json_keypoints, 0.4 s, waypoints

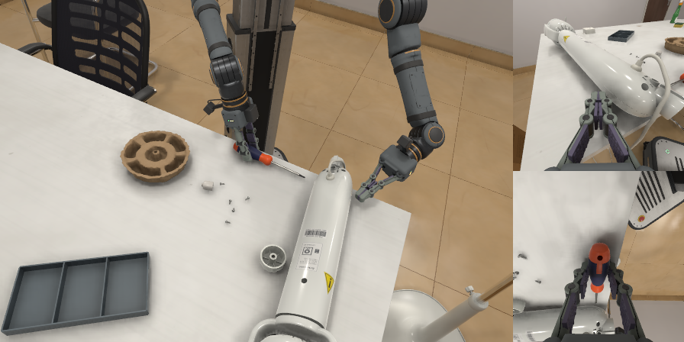R 295 -155 23, 24 25 -94, -71 71 0, 30. L 524 57 47, 32 -88 -34, -94 -34 0, 0. Camera 916 -405 683, -61 27 -74, 32 95 9
{"right": {"points": [265.7, -184.7, 135.2, 312.6, -173.0, 22.5, 276.9, -137.5, 22.6]}, "left": {"points": [485.5, 162.4, 88.3, 515.0, 53.1, 47.3, 533.8, 60.0, 47.4]}}

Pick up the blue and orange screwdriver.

{"right": {"points": [273.6, -184.0, 171.1, 304.6, -160.1, 57.2, 291.2, -145.3, 58.4]}, "left": {"points": [485.3, 162.4, 88.3, 514.7, 53.1, 47.3, 533.8, 60.1, 47.4]}}
